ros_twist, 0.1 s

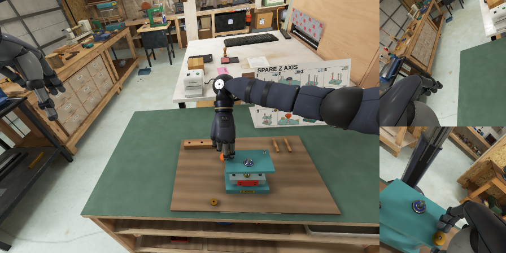R 527 -150 168, 0 0 -100, -82 57 0, 32, tips 15 23 124, 24 71 126, 6 71 125, -10 40 66, -22 39 59. L 584 223 497, 0 0 -100, -100 0 0, 96, tips 15 12 123, 21 -106 124, 4 -106 125, -13 -107 122, -28 -104 102. Base. Camera 188 97 646, 72 -26 -64, -44 -89 -13

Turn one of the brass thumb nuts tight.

right_twist: {linear: {x: 0.000, y: 0.000, z: 0.000}, angular: {x: 0.00, y: 0.00, z: 0.00}}
right_gripper: {position: 0.032}
right_thumb: {thumb_x: 0.000, thumb_y: 0.000, thumb_z: 0.000}
right_index: {index_x: 0.000, index_y: 0.000, index_z: 0.000}
right_middle: {middle_x: 0.000, middle_y: 0.000, middle_z: 0.000}
right_ring: {ring_x: 0.000, ring_y: 0.000, ring_z: 0.000}
right_little: {little_x: 0.000, little_y: 0.000, little_z: 0.000}
left_twist: {linear: {x: 0.000, y: 0.000, z: 0.000}, angular: {x: 0.00, y: 0.00, z: 0.00}}
left_gripper: {position: 0.096}
left_thumb: {thumb_x: 0.000, thumb_y: 0.000, thumb_z: 0.000}
left_index: {index_x: 0.000, index_y: 0.000, index_z: 0.000}
left_middle: {middle_x: 0.000, middle_y: 0.000, middle_z: 0.000}
left_ring: {ring_x: 0.000, ring_y: 0.000, ring_z: 0.000}
left_little: {little_x: 0.000, little_y: 0.000, little_z: 0.000}
cmd_vel: {linear: {x: 0.000, y: 0.000}, angular: {z: 0.00}}
